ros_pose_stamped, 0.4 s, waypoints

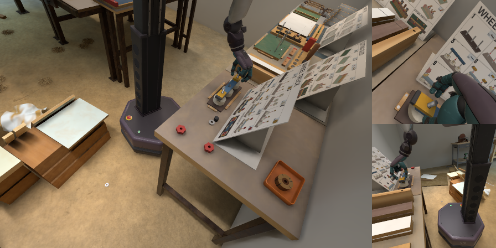R 435 186 903, 0 0 -100, 95 30 0, 44, tips 15 17 125, 24 77 126, 6 77 125, -10 40 66, -21 38 59. Base. Camera 794 -542 1412, -40 48 -78, 61 77 17
pose: {position: {x: 0.4352, y: 0.1862, z: 0.9026}, orientation: {x: 0.590, y: 0.808, z: -0.002, w: 0.000}}
gripper: {position: 0.0445}
thumb: {thumb_x: 0.0148, thumb_y: 0.0171, thumb_z: 0.1247}
index: {index_x: 0.0238, index_y: 0.0766, index_z: 0.1256}
middle: {middle_x: 0.0064, middle_y: 0.0765, middle_z: 0.1251}
ring: {ring_x: -0.0098, ring_y: 0.0402, ring_z: 0.0661}
little: {little_x: -0.0215, little_y: 0.0384, little_z: 0.0587}
base: {forward: 0.0000, left: 0.0000, turn_left: 0.000}

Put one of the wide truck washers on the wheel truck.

pose: {position: {x: 0.4351, y: 0.1860, z: 0.9459}, orientation: {x: 0.583, y: 0.812, z: -0.001, w: 0.000}}
gripper: {position: 0.0444}
thumb: {thumb_x: 0.0146, thumb_y: 0.0172, thumb_z: 0.1247}
middle: {middle_x: 0.0064, middle_y: 0.0769, middle_z: 0.1252}
ring: {ring_x: -0.0098, ring_y: 0.0402, ring_z: 0.0663}
little: {little_x: -0.0214, little_y: 0.0392, little_z: 0.0593}
base: {forward: 0.0000, left: 0.0000, turn_left: 0.001}
